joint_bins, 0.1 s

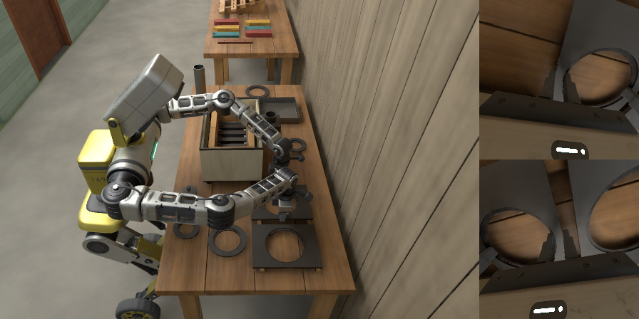R joints 88 11 -101 55 -85 80 -134, 564 -76 31, 0 0 -100, -3 -100 0, 17. L joints 97 9 -120 56 -68 70 -137, 564 83 31, 1 0 -100, 2 -100 0, 17. Torso joints 227. Base. Camera 404 -877 1065, 0 73 -68, 100 0 -1

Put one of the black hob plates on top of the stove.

128 128 128 128 128 128 128 0 128 128 128 128 128 128 128 0 128 128 128 128
